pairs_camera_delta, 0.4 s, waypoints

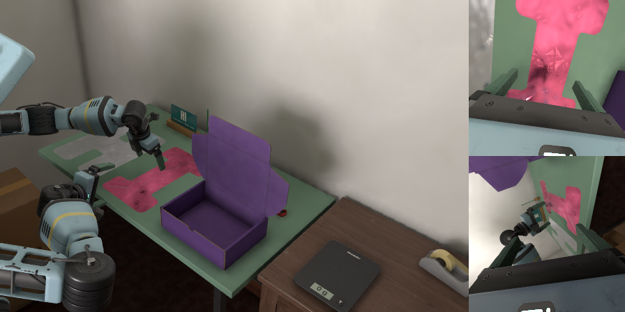R -375 83 1316, 36 -16 92, -29 92 28, 110. L -294 13 1585, 12 70 71, 75 40 -53, 110. Base. Camera 1000, 5 -83 -56

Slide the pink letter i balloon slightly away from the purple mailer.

R: position x=-25 y=+36 z=+20 rotation rx=-10.1 ry=-0.7 rz=-2.8 | L: position x=+0 y=+0 z=+0
